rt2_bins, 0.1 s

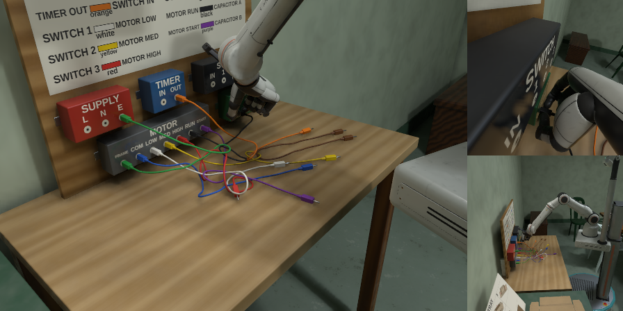R 774 156 46, 42 15 -90, 34 -94 0, 3, tips 23 49 154, 25 84 157, 9 64 89, -15 61 79, -32 60 72. Base. Camera -188 637 497, 79 -37 -48, -44 -90 -4

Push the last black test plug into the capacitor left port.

0 126 128 131 128 128 128 237 128 129 129 128 128 129 128 126 131 128 126 134 129 126 129 128 128 128
